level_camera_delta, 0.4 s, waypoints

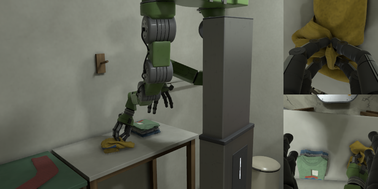R 90 362 1406, 0 100 0, -70 0 -72, 126, tips 18 -74 147, 18 74 147, -18 74 147, -18 -74 147. L -154 539 1429, -40 88 -24, 76 47 45, 0, tips 18 6 147, 18 -9 148, -18 -8 149, -18 8 148. Base. Camera 579, -1 20 98, 100 4 0

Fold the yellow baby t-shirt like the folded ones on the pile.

R500500500500500500500 L498481498505498492500t500466476i500547463m500547462r500453463
